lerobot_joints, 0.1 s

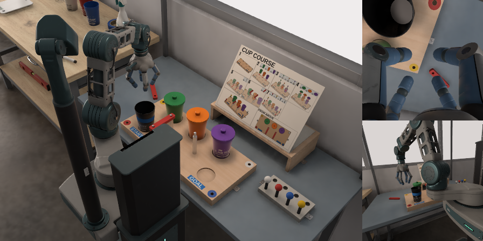R joints 24 41 6 109 0 65 -38, 356 -375 172, 0 0 -100, 89 -46 0, 56, tips 0 -37 157, 37 0 157, 0 37 157, -37 0 157. Torso joints 593. Base. Camera -794 438 1226, 55 -49 -68, -67 -74 0
{"j1.pos": 24.0, "j2.pos": 40.7, "j3.pos": 6.4, "j4.pos": 108.7, "j5.pos": 0.1, "j6.pos": 65.1, "j7.pos": -37.5, "grip.pos": 35, "thumb_x.pos": 0.0, "thumb_y.pos": -37.3, "thumb_z.pos": 157.4, "index_x.pos": 37.1, "index_y.pos": 0.0, "index_z.pos": 157.4, "middle_x.pos": 0.0, "middle_y.pos": 37.3, "middle_z.pos": 157.5, "ring_x.pos": -37.4, "ring_y.pos": 0.0, "ring_z.pos": 157.3, "t1.pos": 592.6, "forward.pos": 0.0, "left.pos": 0.0, "turn_left.pos": 0.0}

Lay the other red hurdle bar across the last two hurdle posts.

{"j1.pos": 24.7, "j2.pos": 39.2, "j3.pos": 9.6, "j4.pos": 106.7, "j5.pos": 0.2, "j6.pos": 63.9, "j7.pos": -39.2, "grip.pos": 35, "thumb_x.pos": 0.0, "thumb_y.pos": -36.8, "thumb_z.pos": 157.2, "index_x.pos": 37.2, "index_y.pos": 0.0, "index_z.pos": 157.4, "middle_x.pos": 0.0, "middle_y.pos": 37.4, "middle_z.pos": 157.4, "ring_x.pos": -37.5, "ring_y.pos": 0.0, "ring_z.pos": 157.3, "t1.pos": 592.6, "forward.pos": 0.1, "left.pos": 0.0, "turn_left.pos": 0.0}
